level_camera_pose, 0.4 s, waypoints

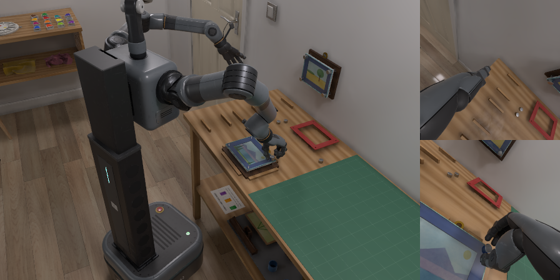R 266 1009 1192, 1 100 0, 92 -1 40, 26, tips 17 25 124, 25 68 125, 6 68 124, -13 40 67. L 156 839 1675, 56 50 -67, -22 -68 -69, 27, tips 58 -103 74, 33 -140 101, 6 -153 101, -22 -144 97. Base. Camera 1867, 0 61 79, 100 0 0
R567752548501600500592499540026t500500500i500500500m500500500r500500500 L539710669556550433478432431027t500500500i500500500m500500500r500500500 B500500500

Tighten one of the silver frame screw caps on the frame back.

R567752548501600500588499548026m500499500 L539710669556550433478432431026i501497496m500501501
